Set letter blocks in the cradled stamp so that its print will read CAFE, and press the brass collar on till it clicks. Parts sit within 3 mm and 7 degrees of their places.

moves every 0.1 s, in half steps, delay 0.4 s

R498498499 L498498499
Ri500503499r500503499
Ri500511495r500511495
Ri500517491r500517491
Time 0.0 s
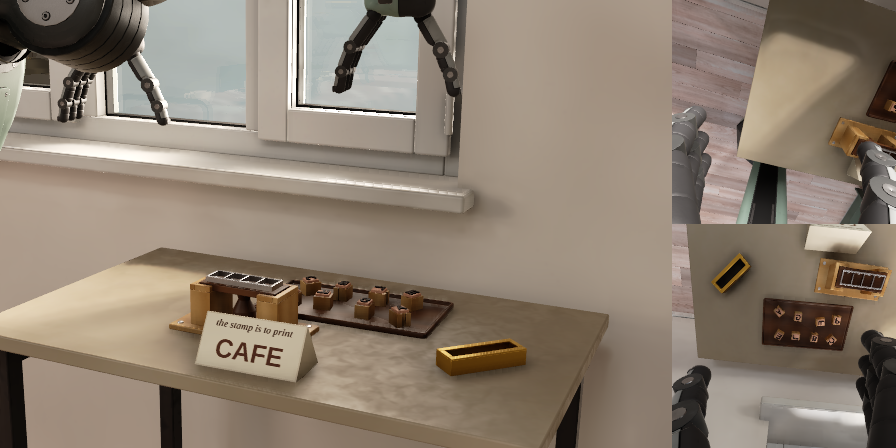C514 R524527562501600500403501524126t500425645i523574647m500574647r477574647e502445489 L422544605500600500597500476126t500576645i523426647m500426647r477426647e352456575

Ri500521487r500521487
Ri500517489r500517489
Ri500511492r500511492
Ri500508494r500508494
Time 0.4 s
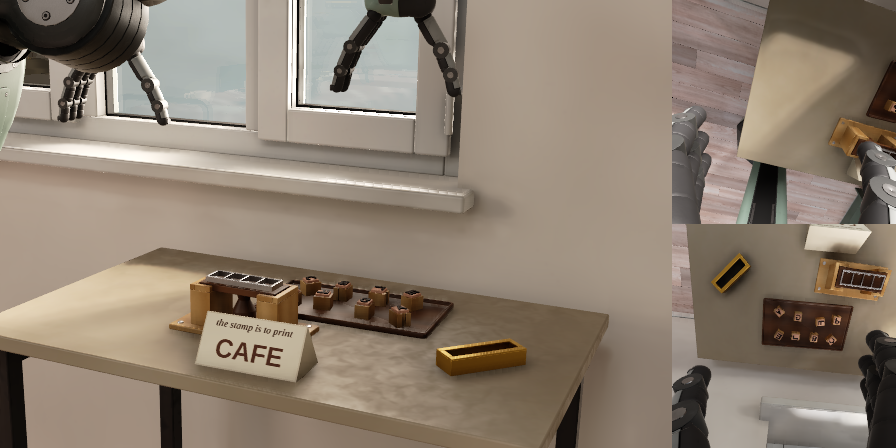C514 R524527562500600499403500524126t500425645i523580644m500574647r477580644e502445490 L422544605500600500597500477126t500576645i523426647m500426647r477426647e352456575

hold
hold
R498500499500512500500t500504500m500496500 L489496499
R501504502500530500500t500507500m500493500 L476492503
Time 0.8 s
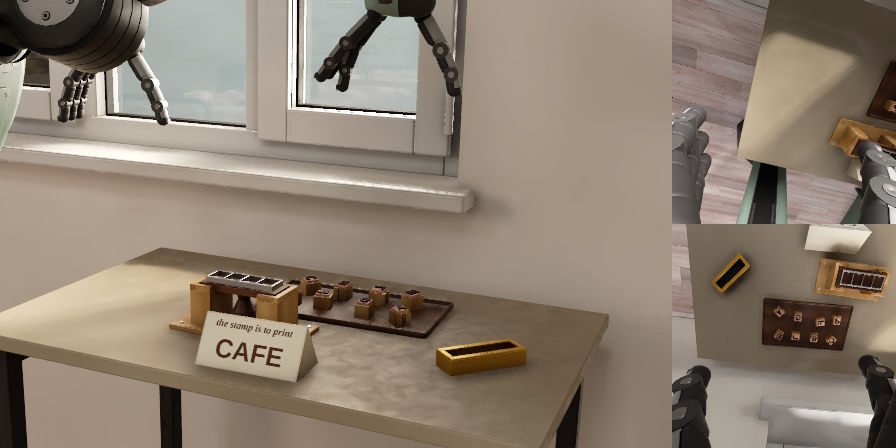C514 R524527562500600499403501524126t500424645i523599632m500574647r477599632e502445490 L422544605500600500597500476126t500576645i523426647m500426647r477426647e352456575

R502510508501556502500t500510500m500490500e503506516 L460488507
R504516513501580502500t500511500m500490500e506510519 L449484511
R506518515502594501500t500509500m500490500e515520516 L448486509
R508518514502600501500t500508499m500490499e513518515 L462490505
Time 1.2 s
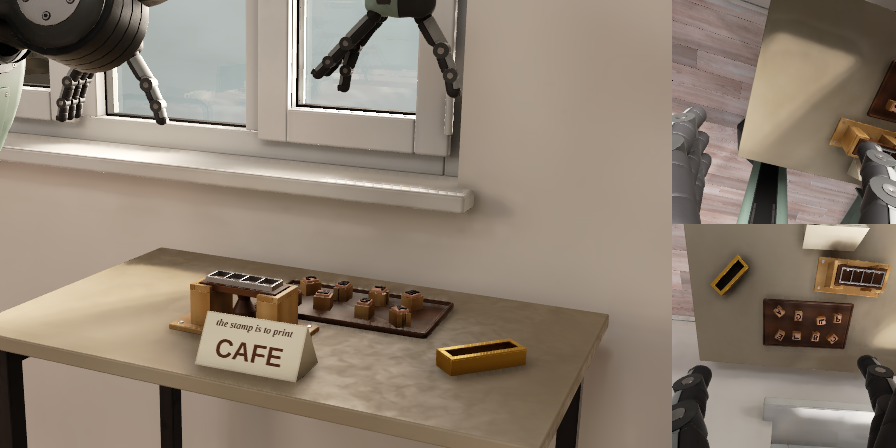C514 R524528562500600499405500530126t500426645i523603629m500571647r477603629e502445490 L420544605500600500597500476126t500576645i523426647m500426647r477426647e352456575

R510520514502604501500t500506499m500489499e511518516 L478492502
R509520516502606501500t500506500m500489500e515524514
R509522516504606501500t500507500m500489500e514520513 L496498499
R509520516504604499500t500508500m500489500e508512514
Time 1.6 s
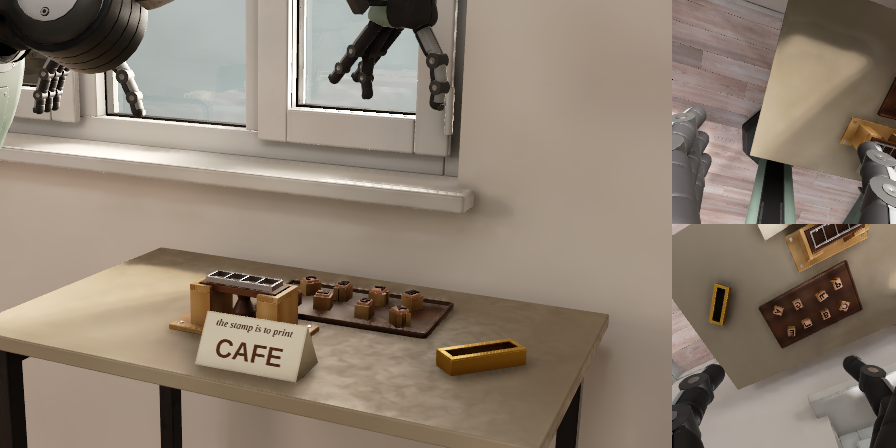C514 R526531565499600501438499579103t500438646i523603629m500559647r477603629e504447492 L411541607500600500597500476126t500576645i523426647m500426647r477426647e343453577

R504518515504600499500t500509500m500488500e508516519
R504518515502598499500t500509500m500488500e511522522
R505514511502580499500t500509500m500488500
R505510509501556498500t500509500m500489500
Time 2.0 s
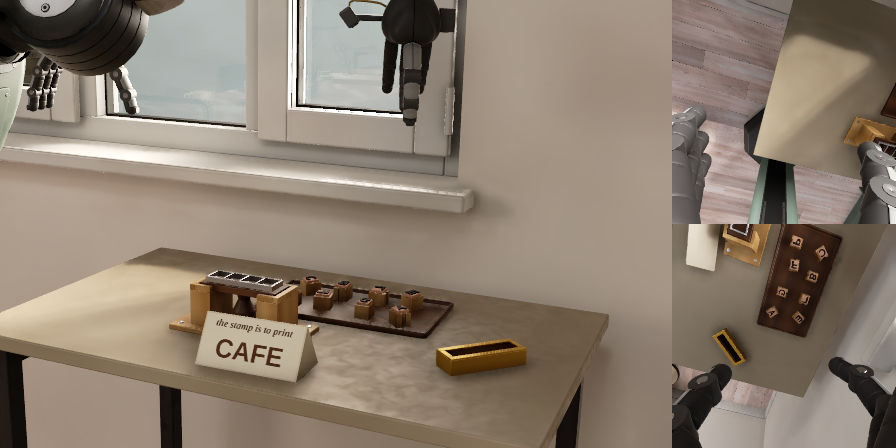C514 R528536569500600503512497599083t500445645i523603629m500546647r477603629e507451494 L410540608500600500597500476126t500576645i523426647m500426647r477426647e341453577

R501506504501534498500t500509500m500495500
Rt500509500m500495500
Rt500510500
R495496497500500500500t500511500
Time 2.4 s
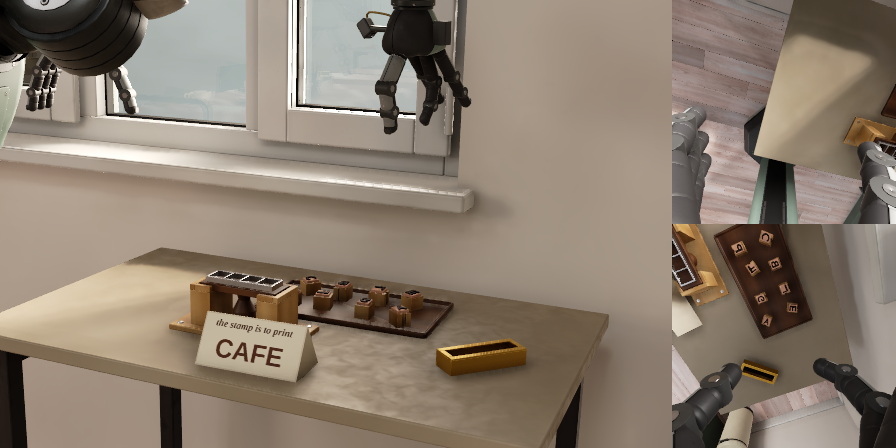C514 R530540572504600504569495572060t500454645i523603629m500532647r477603629e509455497 L409540608500600500597500477126t500576645i523426647m500426647r477426647e341453577

Rt500501500m500498500
R498498499t500513497i500498502m500480494r500498502
Rt500503499i500499500m500500501r500499500
Rt500503499m500501500
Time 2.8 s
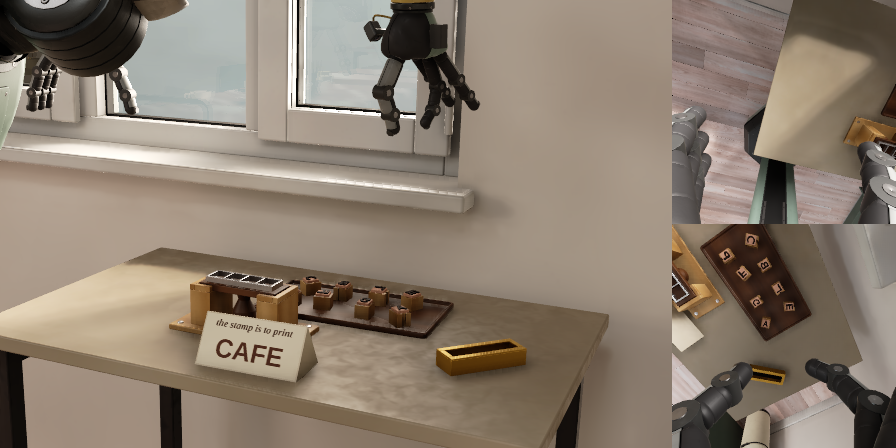C514 R530541573505600504576494565044t500464645i523603629m500526646r477603629e509456498 L409540607500600500597500476126t500576645i523426647m500426647r477426647e341453577

R494496495t500501501i500501499m500510503r500501499 L495498497
Ri500504496m500505501r500504496
Ri500504496r500504496 L495496497
Ri500504496r500504496
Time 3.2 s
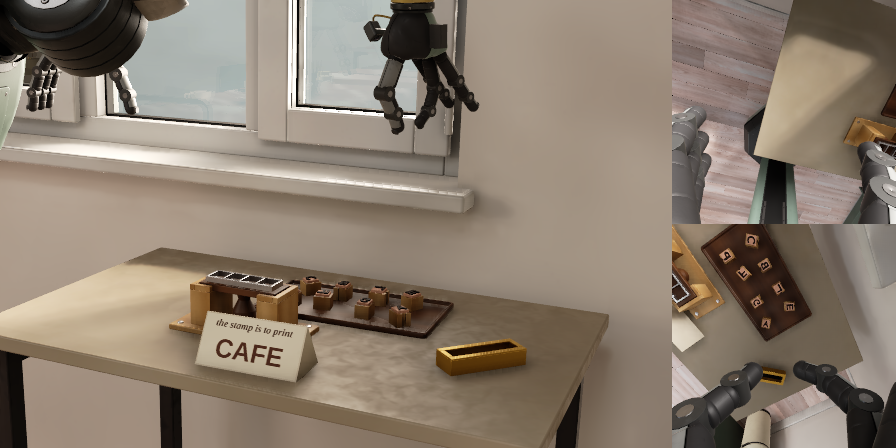C514 R530541573505600504576494565028t500472644i523601631m500518645r477601631e509456498 L409540608500600500597500476126t500576645i523426647m500426647r477426647e341453577

hold
L498500499
R498504499e498510507 L497508497e504512501
R498518499e498522507 L497520497e504524501
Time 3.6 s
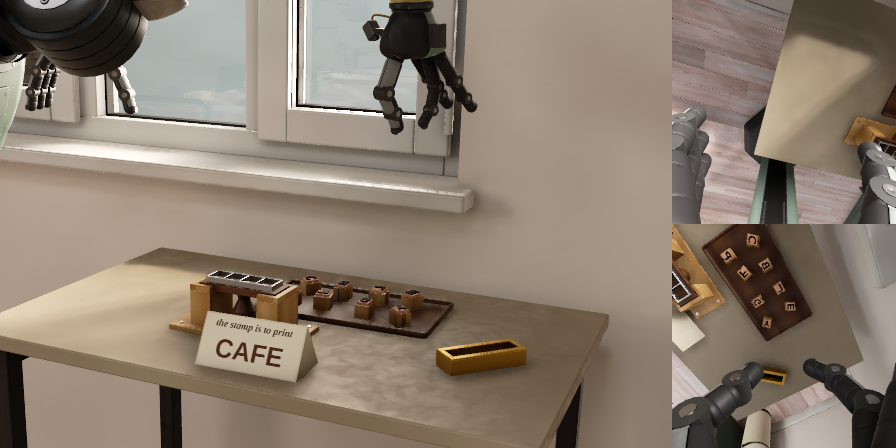C514 R530541572505600504576494565034t500473645i523600632m500525647r477600632e509456498 L409540607500600500597500476126t500576645i523426647m500426647r477426647e340452577

R498532499e500536506 L498532499e504536501
R498542499e502542506 L498542499e505544503
R498550499e502546506 L498550499e506548505
R497544497e500544506 L498546499e505546503
R497538497e499542504 L497540497e504544501
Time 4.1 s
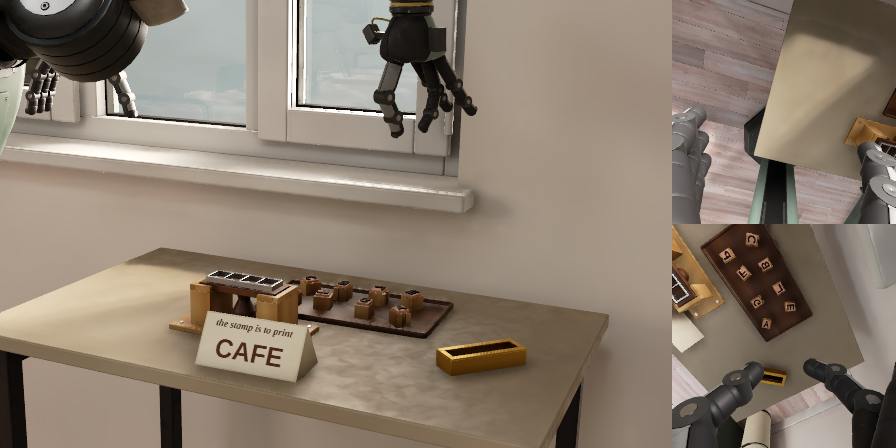C514 R530543573505600504576494565034t500473645i523600632m500525647r477600632e509458498 L409542607500600500597500476126t500576645i523426647m500426647r477426647e340455577

R497534497e497540505 L497536497e504542499
R498540499e500544506 L497540497e504544501
R498538499e498542507 L498538499e504542501
R498536499e498538507 L498536499e504540499
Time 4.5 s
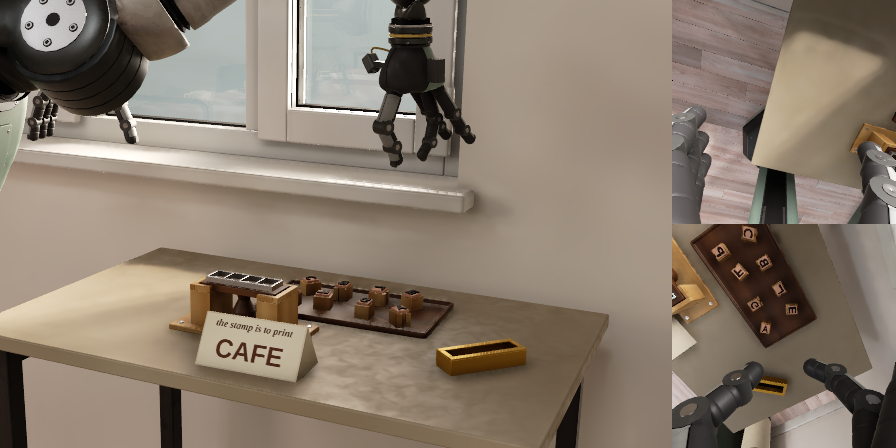C514 R530553573505600503576494565034t500473645i523600632m500525647r477600632e510467498 L409553608500600500597500476126t500576645i523426647m500426647r477426647e340464577

R498538499e497540505 L498538499e504542501
R498538499e500542506 L498540499e504544501
R498536499e499542504 L498540499e504544501
R498536499e499540504 L498538499e504542499
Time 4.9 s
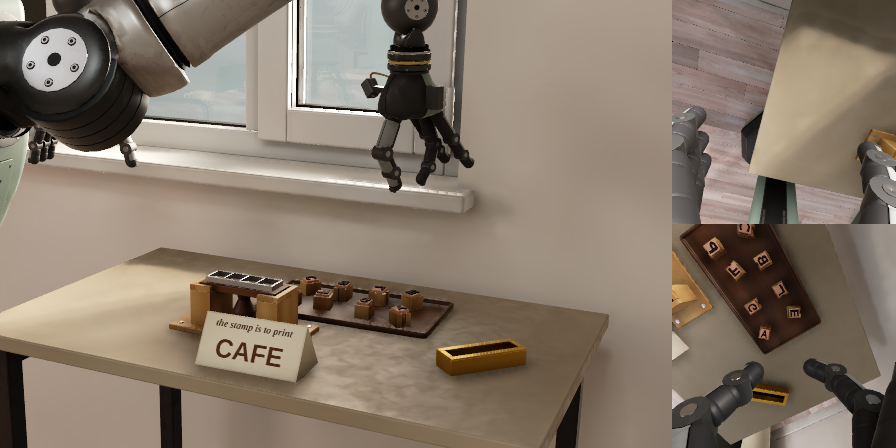C514 R530562573505600504576494565034t500473645i523600632m500525647r477600632e510476498 L409561607500600500597500476126t500576645i523426647m500426647r477426647e340473577

R497532497e497538505 L498532499e503540497
R497520497e495530506 L498520499e505530494
Le503516497
R498498499
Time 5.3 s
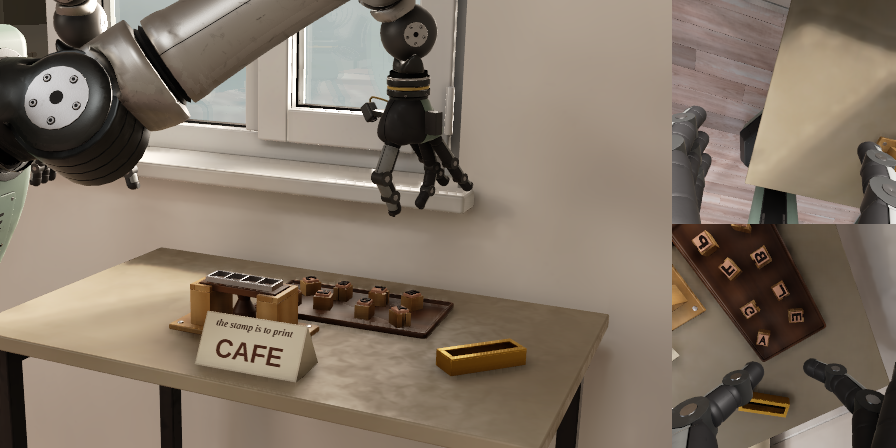C514 R530571573505600504576494565034t500473645i523600632m500525647r477600632e510485498 L409570607500600500597500476126t500576645i523426647m500426647r477426647e340482577

hold
hold
hold
R501512504
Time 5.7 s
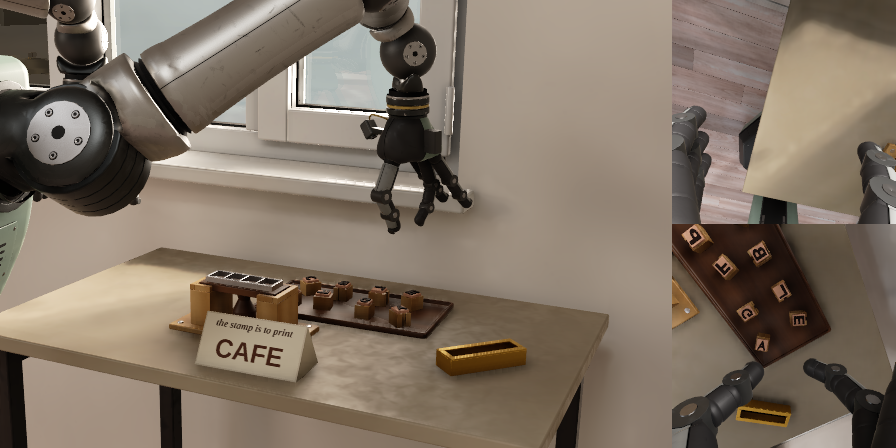C514 R530576572505600504576494565034t500473645i523600632m500525647r477600632e509491498 L409575607500600500597500476126t500576645i523426647m500426647r477426647e340488576

R503530512
R508552521
R512566528
R512572526
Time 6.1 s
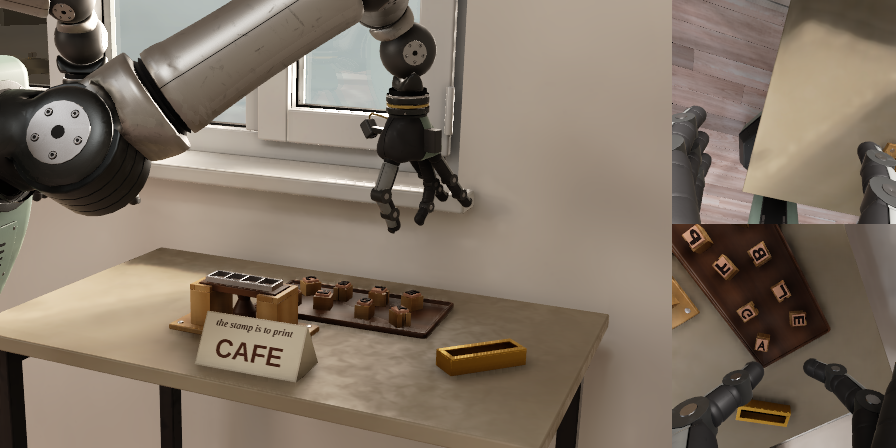C514 R530576573505600504576494565034t500473645i523600632m500525647r477600632e509491498 L409575607500600500597500476126t500576645i523426647m500426647r477426647e340488577

R511568522
R506552513
R501534504
R498516499
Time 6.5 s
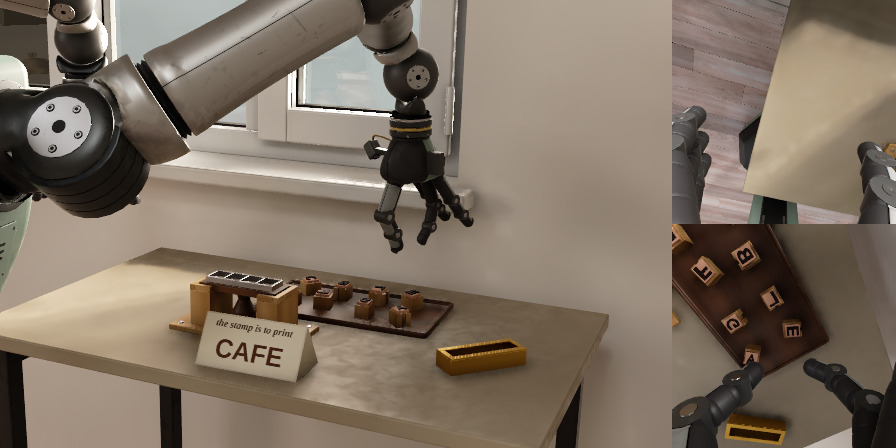C514 R532586577504600503576495565034t500473645i523600632m500525647r477600632e510495504 L409575607500600500597500476126t500576645i523426647m500426647r477426647e340488577

hold
hold
R496512499t500502500i500503497m500498500r500503497
R496526499500502500500t500505500m500494500
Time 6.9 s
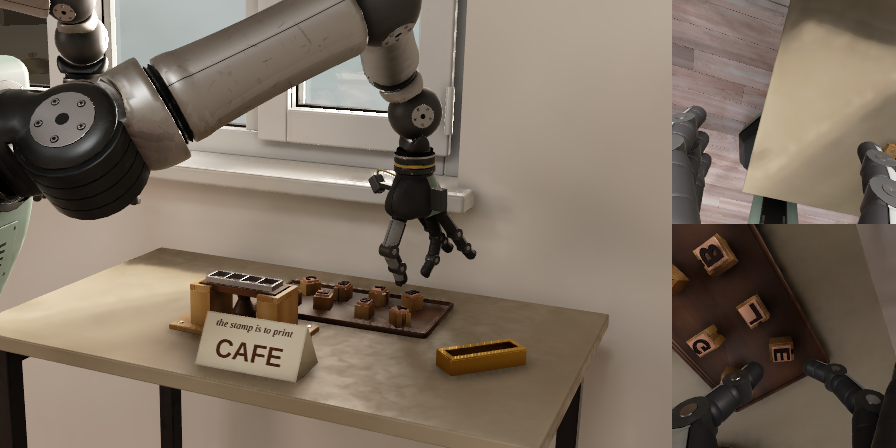C514 R534598580504600503576495565034t500473645i523600632m500525647r477600632e512500509 L409575608500600500597500476126t500576645i523426647m500426647r477426647e340488577

R495532497t500505500
R498530499t500505500i500503497m500494500r500503497
R497518497t500505500m500496500
Rt500503499i500503497m500495498r500503497
